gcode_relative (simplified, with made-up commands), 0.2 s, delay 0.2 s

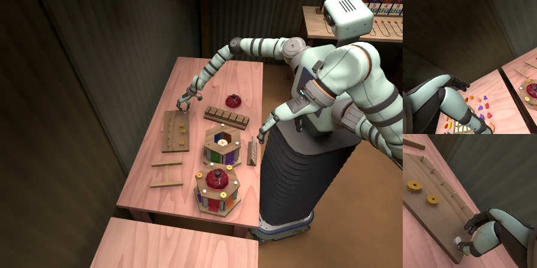R 546 -454 919, 0 0 -100, 99 -14 0, 26, tips 13 20 105, 20 59 106, 5 59 106. L 421 342 1529, 0 0 -100, -100 0 0, 81, tips 13 10 103, 18 -89 104, 3 -90 105. Base. Camera 685 683 1987, -13 -64 -76, -97 24 -3

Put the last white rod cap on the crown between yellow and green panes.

T1 G91 G1 X0.0 Y0.8 Z-11.0 A0.0 B0.0 C0.0 S17.1
T1 M100 (thumb) 0.7 5.8 0.0
T1 M100 (index) 0.0 -6.2 0.0
T1 M100 (middle) 0.0 -6.0 0.0
